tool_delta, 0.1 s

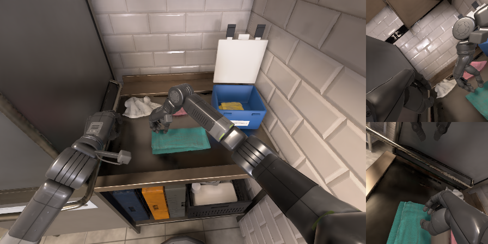R -96 533 463, 7 100 -1, -97 7 25, 18, tips 15 30 124, 21 64 125, 4 63 125, -12 64 122, -28 66 109. L -223 404 370, -1 79 62, 1 62 -79, 18, tips 15 -30 124, 21 -63 125, 4 -64 125, -12 -64 122, -28 -66 109. Base. Head -6 46. Camera 1476, 0 72 70, 100 0 0

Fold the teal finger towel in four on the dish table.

R501503503501500497507t500494500i500506500m500507500r500507500l500507500 L500500500500500500499t500500500i500500500m500500500r500500500l500500500 B500500500 E500500
